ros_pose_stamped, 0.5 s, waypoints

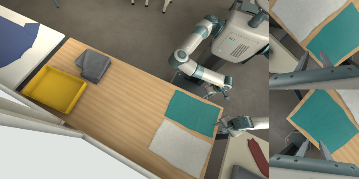R 464 8 953, 0 -1 -100, 62 -79 0, 45. L 668 160 953, 0 0 -100, -54 -84 0, 46. Base. Camera 1076 -322 1986, -34 -17 -92, -49 87 1
right_pose: {position: {x: 0.4644, y: 0.0082, z: 0.9525}, orientation: {x: 0.945, y: 0.326, z: -0.003, w: 0.002}}
right_gripper: {position: 0.0453}
left_pose: {position: {x: 0.6679, y: 0.1602, z: 0.9534}, orientation: {x: 0.960, y: -0.279, z: -0.001, w: 0.000}}
left_gripper: {position: 0.0463}
base: {forward: 0.0000, left: 0.0000, turn_left: 0.000}

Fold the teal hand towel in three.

right_pose: {position: {x: 0.4503, y: 0.1815, z: 0.8487}, orientation: {x: 1.000, y: 0.019, z: -0.002, w: 0.000}}
left_pose: {position: {x: 0.6757, y: 0.1849, z: 0.8501}, orientation: {x: 1.000, y: 0.021, z: 0.000, w: 0.001}}
base: {forward: 0.0001, left: 0.0001, turn_left: 0.000}
